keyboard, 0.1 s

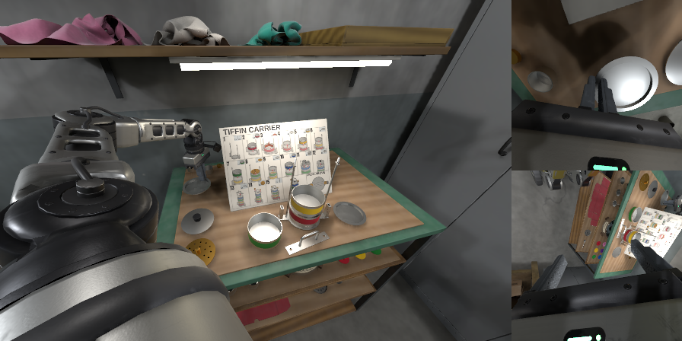R 309 87 -162, -26 85 46, -66 -50 55, 110. L -222 434 563, 3 100 -3, -25 -2 -97, 7. Base. Head 49 35. Camera 1354, 0 58 81, 100 0 0

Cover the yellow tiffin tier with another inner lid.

L> d1 r10 s20 k1 q1 l1 x7
